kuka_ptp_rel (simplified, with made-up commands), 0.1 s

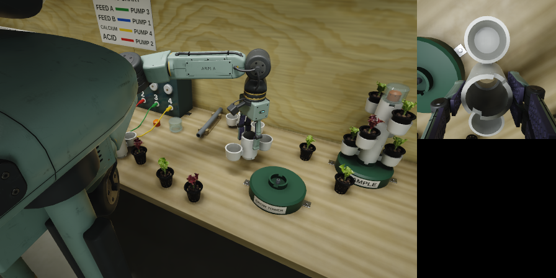R joints -22 106 83 100 -107 -94 -35, 655 -250 128, 0 0 -100, 71 71 0, 56. Torso joints 599. Base. Camera -35 -355 606, 77 28 -57, 33 -94 -1

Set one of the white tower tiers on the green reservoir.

PTP_REL {A1 1.06, A2 0.38, A3 -0.05, A4 0.34, A5 -0.09, A6 0.04, A7 2.63}
GRIP(48.9)
